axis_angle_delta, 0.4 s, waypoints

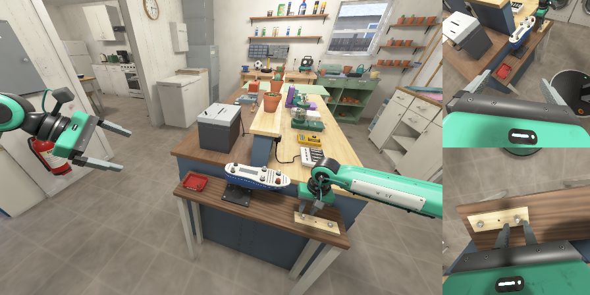R 557 -283 66, 0 0 -100, 20 98 0, 29. L 470 323 373, 41 -64 -65, -91 -26 -32, 110. Base. Camera 142 10 618, 83 9 -55, 11 -99 0

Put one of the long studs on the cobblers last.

right position: -0.4 0.4 -3.4
left position: 0.0 0.0 0.0; rotation: -1.00 -0.08 0.01 0.1
base: 0.0 0.0 0.0
